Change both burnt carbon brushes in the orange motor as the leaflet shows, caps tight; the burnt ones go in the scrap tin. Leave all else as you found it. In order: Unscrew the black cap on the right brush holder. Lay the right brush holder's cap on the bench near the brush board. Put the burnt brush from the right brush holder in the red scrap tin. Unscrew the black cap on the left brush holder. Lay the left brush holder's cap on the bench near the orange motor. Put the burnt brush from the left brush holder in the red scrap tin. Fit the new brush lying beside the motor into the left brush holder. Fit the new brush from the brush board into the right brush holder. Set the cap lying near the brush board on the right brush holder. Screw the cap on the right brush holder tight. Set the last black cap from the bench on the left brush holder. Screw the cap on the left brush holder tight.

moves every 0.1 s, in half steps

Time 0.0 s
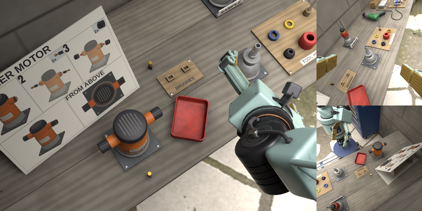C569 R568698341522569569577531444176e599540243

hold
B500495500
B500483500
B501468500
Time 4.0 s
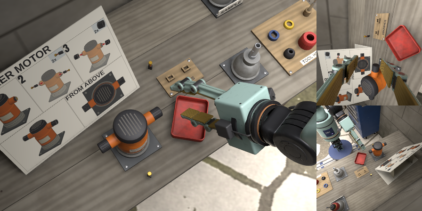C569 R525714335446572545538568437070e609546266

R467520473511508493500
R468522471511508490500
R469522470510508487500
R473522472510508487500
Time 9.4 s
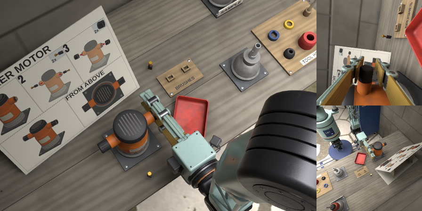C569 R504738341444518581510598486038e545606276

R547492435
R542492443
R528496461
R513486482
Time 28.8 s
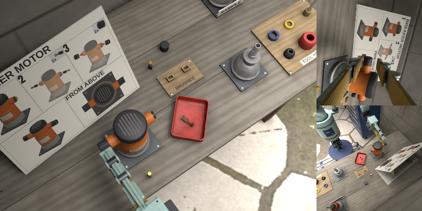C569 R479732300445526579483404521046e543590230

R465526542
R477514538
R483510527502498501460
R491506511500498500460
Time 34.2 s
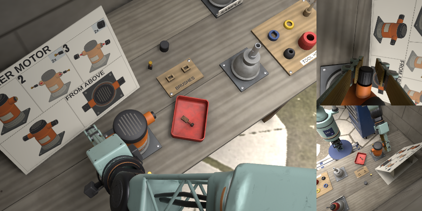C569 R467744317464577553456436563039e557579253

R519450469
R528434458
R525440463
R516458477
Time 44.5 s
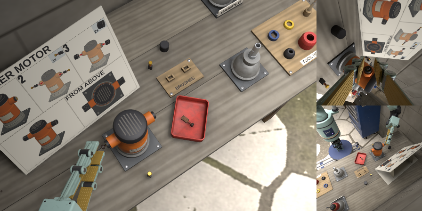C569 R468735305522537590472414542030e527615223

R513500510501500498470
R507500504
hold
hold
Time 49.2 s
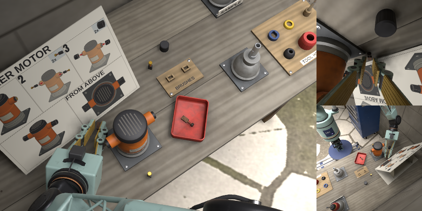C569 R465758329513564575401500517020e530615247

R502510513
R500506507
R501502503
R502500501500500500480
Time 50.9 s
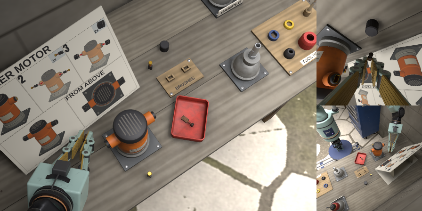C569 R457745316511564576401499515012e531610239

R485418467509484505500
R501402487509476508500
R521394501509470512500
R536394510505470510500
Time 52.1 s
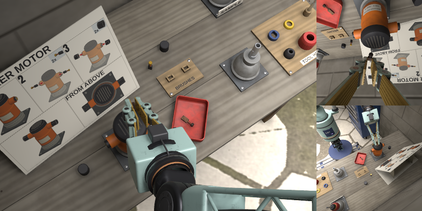C569 R496709328471562573405488472012e579558245

R597542545489500491500
R596552542487500490500
R593560540487502490500
R587568539487504490500
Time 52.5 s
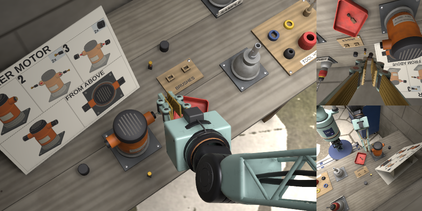C569 R516720337474569568404491473012e585556255

R577578535488504488500
R570584531487504487500
R560592525487504487500
R549594520488504488500
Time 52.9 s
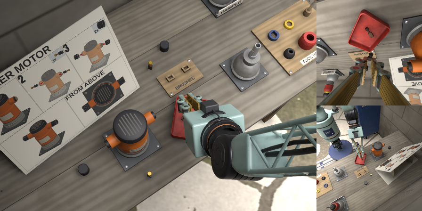C569 R530739343482576562403497475012e583562268

R532578513492502490500
R519554507495502492500
R509524501
R502508501
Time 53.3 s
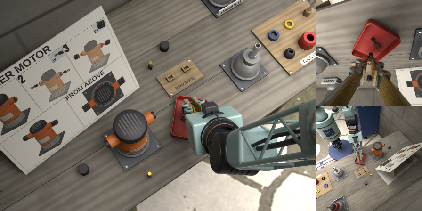C569 R533749344485579560403500476012e577570274

R500500500
hold
hold
hold
R500508500
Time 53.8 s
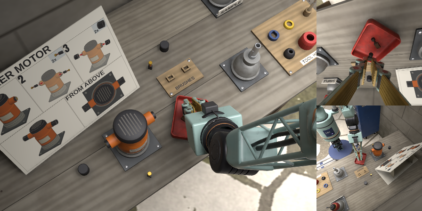C569 R533748344486579560403500476012e577570274

R500520500
R500532500
R500538500
R500530500
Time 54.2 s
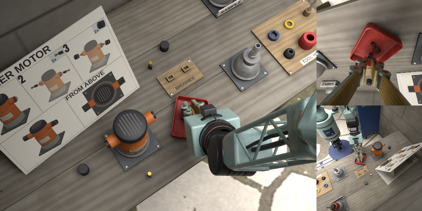C569 R533754345486579560403500477012e573574277

R500518500500498500510
R501508498500498500507
hold
hold
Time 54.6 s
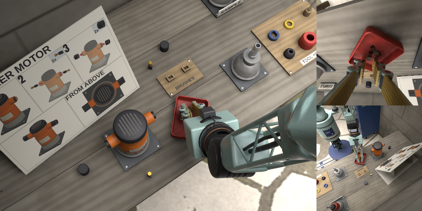C569 R533757344485579560403500476019e572576278

R500498500
hold
hold
R500482500
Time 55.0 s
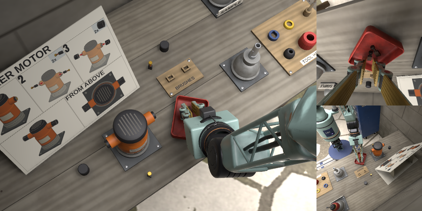C569 R533757344485579560403500476019e572576278

R498464496
R491444480502494501500
R482440461504486500517
R472446431509478501500
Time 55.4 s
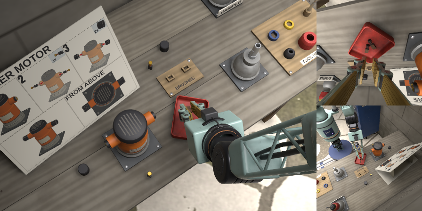C569 R531745339480577560405500469024e577568272

R461460411511472502500
R455474400508468502500
R454480395505468503500
R453488392502470504500
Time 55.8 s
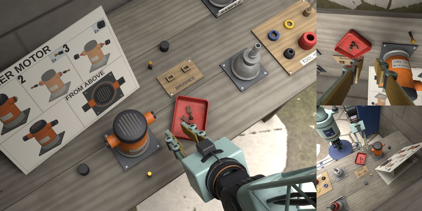C569 R522739317466573559414501449036e577563258

R451496393502470504500
R450502397501472503500
R447510402498474503500
R450524428498480503500
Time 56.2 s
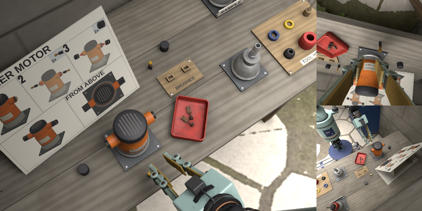C569 R513739298456572554423501436036e572563246

R457536455499486502500
R470538484497492501500
R482528499
R495516504
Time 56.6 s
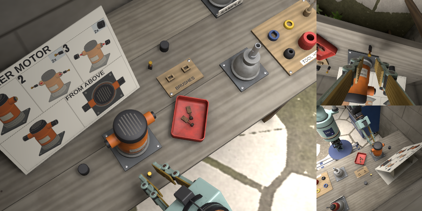C569 R506747293453572551427501431036e565569244

hold
hold
hold
hold
hold
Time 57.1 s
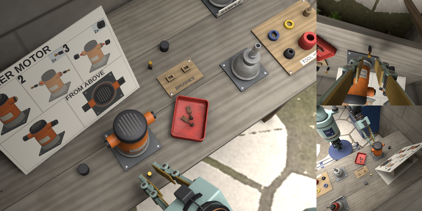C569 R506747293452572550428500431036e565570245

R499500502
hold
hold
hold
R501502503500494500500
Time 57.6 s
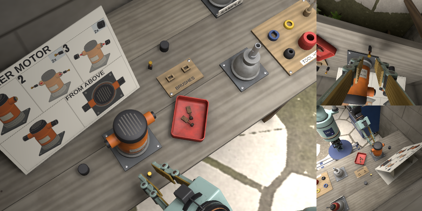C569 R506747293452572550428500431036e565570246

R501502503500486500500
R500506507500480500500
R500510507500476500500
R497516510499482502500
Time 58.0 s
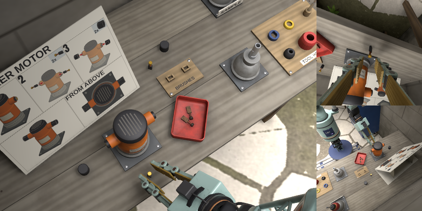C569 R506748294447572546435501424036e566570252

R493520507499488502500
R492516505
R496510502
hold
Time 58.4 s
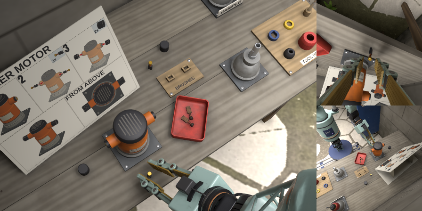C569 R505751296444572541441500419036e564573256

hold
R500500500498500499464
R500500500
hold
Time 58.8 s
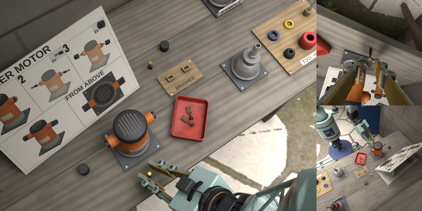C569 R505751296444572541441500419031e564573256

hold
hold
hold
hold
hold
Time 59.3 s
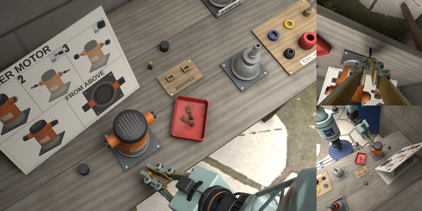C569 R505751296444572541441500419010e564573256

R497488501501500503500
R493474500500504504500
R477462500495514511500
R458458500491526518500
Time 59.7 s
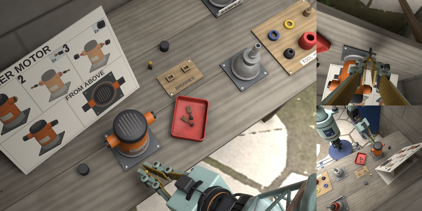C569 R501745296443570543436494424010e567570254

R447464503488540528500
R448472501485550536500
R453482500483554539500
R458488500484554542500
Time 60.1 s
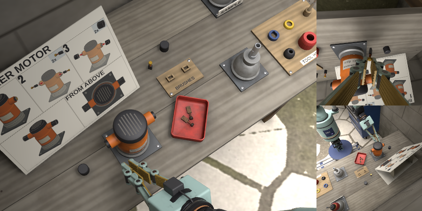C569 R491740296444562554418467453010e563571245

R465492500484554542500
R465494500486552543500
R469494500487552544500
R471494501486552546500
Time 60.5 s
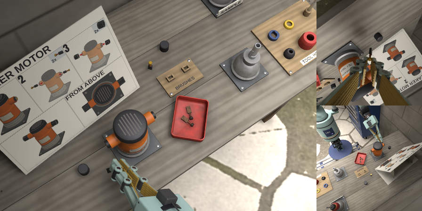C569 R484738296448554566420441485010e554578236

R474496501488550547500
R475496499490550548500
R475498499490550548500
R477498500491548549500
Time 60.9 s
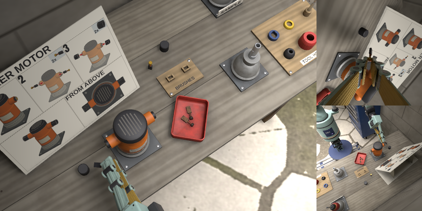C569 R478737296459545580450416521010e547585227

R478496501492546551500
R480498502492546551500
R481498500492546551500
R481498500495544551500
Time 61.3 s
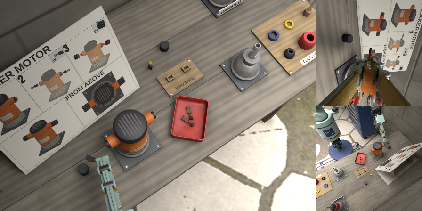C569 R474737297472537589495407537010e540594221

R481498500497544552500
R481498500496542553500
R483498501496542553500
R483498501497542552500
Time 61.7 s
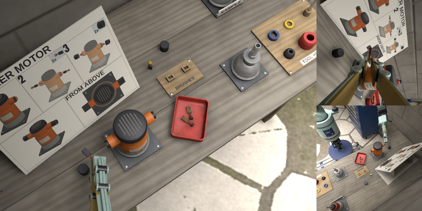C569 R470736297489533594542416535010e534602217

R483496501498542553500
R486498501498542553500
R485498502499542551500
R485498502499542551500
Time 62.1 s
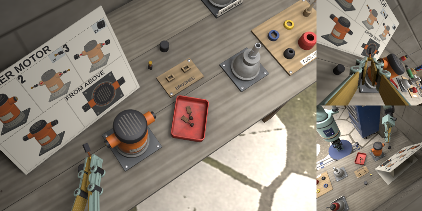C569 R467736297507534594579441516010e530609217

R485498502499542551500
R487498502499542551500
R486500503499544551500
R486498503499546551500
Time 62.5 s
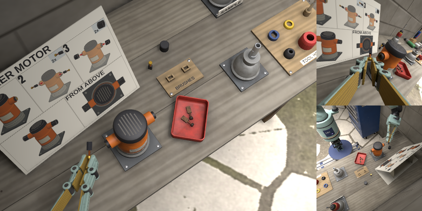C569 R464735297523541588596475486010e527615219

R486498503500546549500
R486498503501546548500
R488500504500548547500
R488498504500550547500
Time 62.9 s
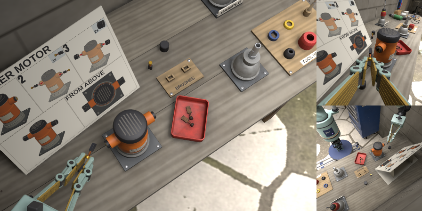C569 R461735298537551577588509452010e525621225

R490498505499550544500
R490498505498550541500
R497498510498544534500
R503498514499534525500
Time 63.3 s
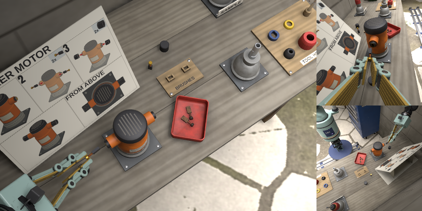C569 R459734299545563563561529426010e524624233

R509498512501520514500
R512498512
hold
hold
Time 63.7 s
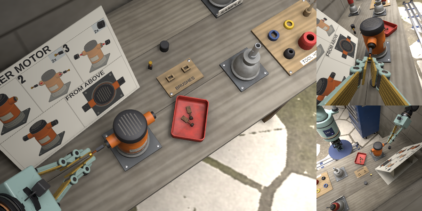C569 R461734301546565560555532423010e525623236

R501500498500500500500
hold
R502500501
R504502505498500499500
R509502508498502499500
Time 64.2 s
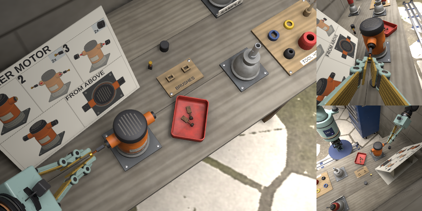C569 R462734301546565560555532423010e525622236

R512500507
R510500506
hold
hold
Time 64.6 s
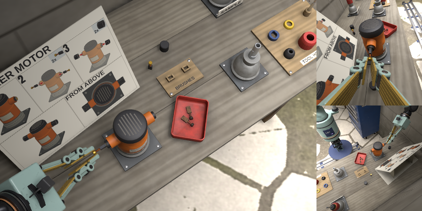C569 R463734303547566559555531422011e526621237

hold
R507500507
R516500512
R521500515
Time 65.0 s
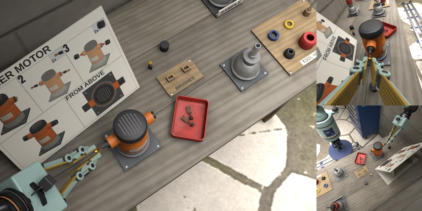C569 R465734304547565559555531422011e526620238

R524500515
R519498511
R513500510
hold
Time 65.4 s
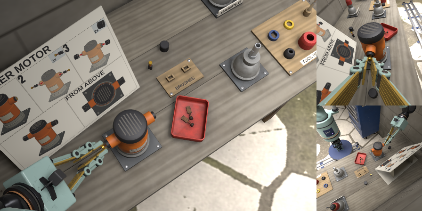C569 R469734306546566559555531422011e528616239

hold
R502500501501500498519
hold
hold
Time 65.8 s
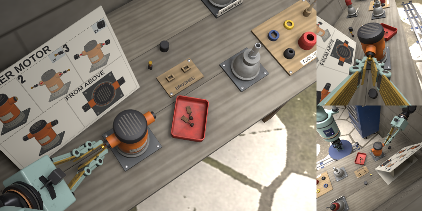C569 R469734306547566559555531422018e528617240

hold
hold
hold
hold
hold
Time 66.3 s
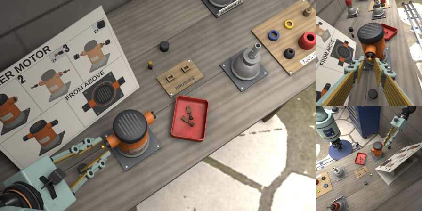C569 R469734306547565559555531422030e528617240

R493500493500498500500
R485496486499494497506
R484484481500482488500
R490470485501468479500
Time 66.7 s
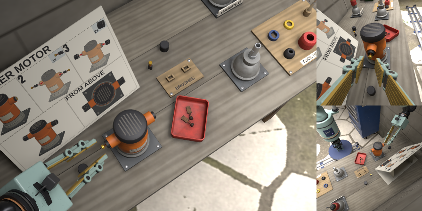C569 R466732304545563563563527427036e527617237

R505458491503454472500
R518454497503448464500
R526452504501446461500
R529454510500448458500
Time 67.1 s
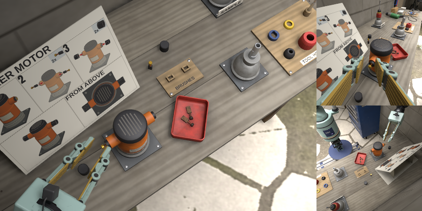C569 R469724303535553577588511453036e532606229

R531456514501450456500
R531460519502452454500
R534464525502452454500
R535466531501454452500
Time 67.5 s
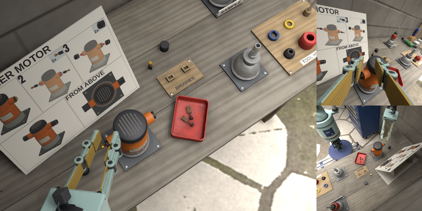C569 R477715308517542589597475493036e541593226

R536470534501456452500
R536476536501458452500
R537480539502458450500
R536484541501458449500
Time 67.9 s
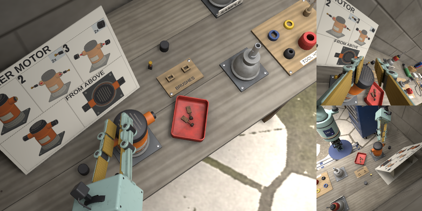C569 R484710315504537593582446519036e549582229

R537486543501460449500
R539486547502460450500
R536492548503460448500
R537494551503460448500
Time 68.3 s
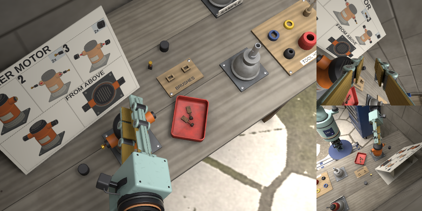C569 R493707326487537592541418539036e558574236

R536500552503460448500
R537502555503460448500
R535506554503460448500
R534510556505460449500
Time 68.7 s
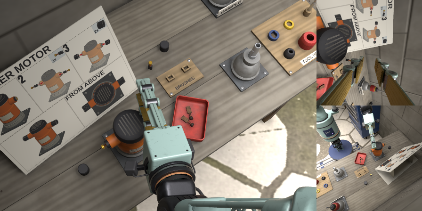C569 R500708338475541588494409541036e568567247

R533514558505460449500
R531518561505458449500
R529520560507458450500
R527526559509456451500
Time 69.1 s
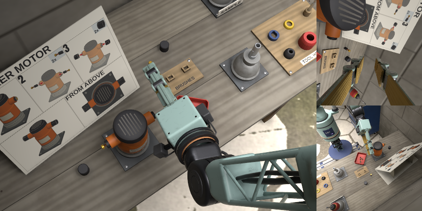C569 R506712350466547581450418527036e576564260

R522532556510456452500
R521534555510456452500
R514538553510454452500
R513540552511452455500
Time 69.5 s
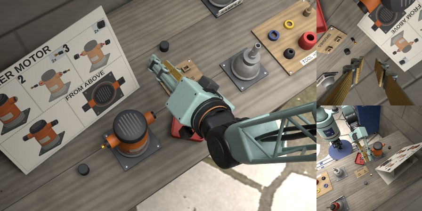C569 R510720362459554573419441498036e582565273

R508544549513452456500
R502548546514452457500
R498550541513452459500
R497552536515450460500
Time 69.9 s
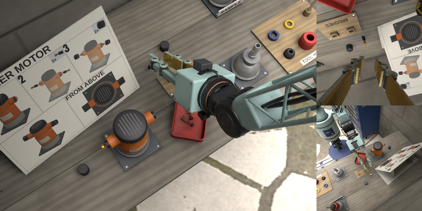C569 R511730371453561564412471463036e586569286

R492552533516448463500
R488552528516450465500
R483554527512460472500
R479554522510472480500
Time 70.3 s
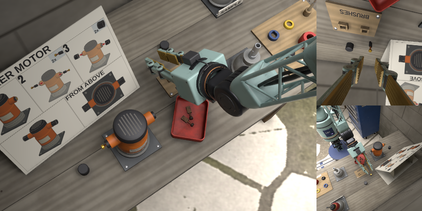C569 R509740376449566556423495436036e586577297

R482546517503486490500
R487530511501494498500
R492512505
R496504502
